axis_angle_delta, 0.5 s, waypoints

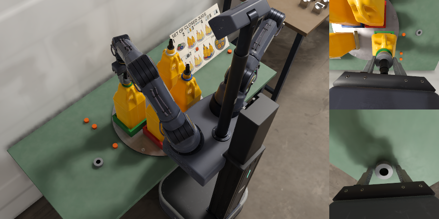R 197 -578 2, -1 0 -100, 77 -64 0, 69. L 450 154 370, 0 1 -100, 7 100 1, 48. Base. Camera -451 778 1620, 42 -41 -81, -70 -71 0

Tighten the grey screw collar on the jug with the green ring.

right position: 0.0 0.0 0.0
left position: 0.0 0.0 0.0; rotation: 0.00 0.00 1.00 45.2; gripper: 6.2
